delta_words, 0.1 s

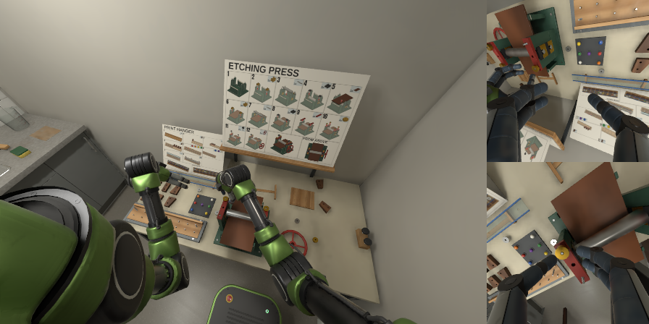R -74 746 418, 0 100 0, 74 0 -67, 33, tips 0 -25 145, 12 21 146, -12 29 147. L -275 659 435, 47 86 20, -82 34 47, 60, tips 0 39 145, 12 -38 146, -12 -37 146. Base. Camera 1834, 0 77 64, 100 0 0

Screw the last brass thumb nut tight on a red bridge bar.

R right 66 up 10 near 18 cw 1 open 7t500496500i500507501m500499500 L right 1 away 1 tipaway 0 open 1t500500500i500500500m500500500
